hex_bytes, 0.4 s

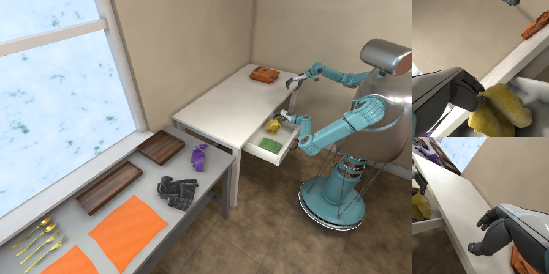R 631 818 1502, -24 97 5, -95 -25 19, 44, tips 15 18 125, 21 76 125, 4 77 125. L 482 945 1286, -47 77 44, 56 64 -52, 1, tips 15 -41 123, 21 -58 126, 4 -57 126. Base. Camera 1759, -3 65 76, 100 4 0

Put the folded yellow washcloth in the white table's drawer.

8008008008008008008C180080080080080080080080080081596A7F874C7F980BFFF800800800800800800800800800800800800
